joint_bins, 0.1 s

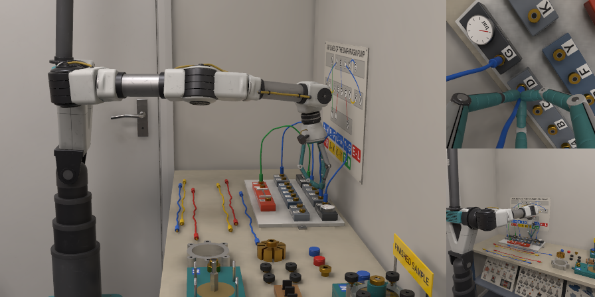R joints 97 19 -108 37 -78 74 84, 795 -178 76, 16 -2 -99, -38 92 -8, 1, tips 0 -7 199, 5 3 197, -6 4 198. Torso joints 311. Base. Camera 350 -1933 583, 8 97 -21, 100 -8 0

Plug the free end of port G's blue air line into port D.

128 128 128 128 128 128 128 69 128 129 127 126 127 127 129 127 127 128 128 128 128
